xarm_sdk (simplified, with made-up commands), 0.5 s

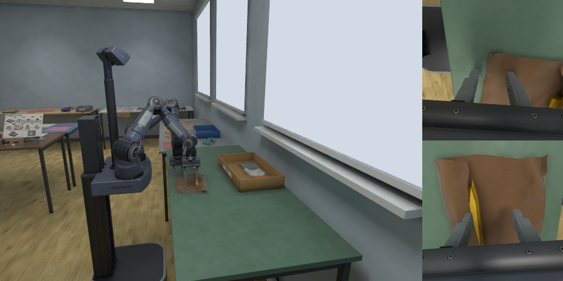R 424 -99 70, 0 0 -100, -100 5 0, 59. L 353 78 22, -1 0 -100, 100 -5 -1, 41. Base. Camera 260 -1587 688, 19 95 -25, 98 -19 0
right.set_servo_cartesian([424.4, -99.4, 69.9, 180.0, 0.0, -92.9])
right.set_gripper_position(458)
left.set_servo_cartesian([353.3, 78.1, 22.1, -179.6, -0.1, 86.9])
left.set_gripper_position(321)
base.move(0.0, 0.0, 0.0)

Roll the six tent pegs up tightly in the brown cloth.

right.set_servo_cartesian([371.0, -127.2, 64.6, 180.0, 0.0, -92.9])
right.set_gripper_position(331)
left.set_servo_cartesian([353.2, 78.4, 21.9, -179.7, 0.0, 86.9])
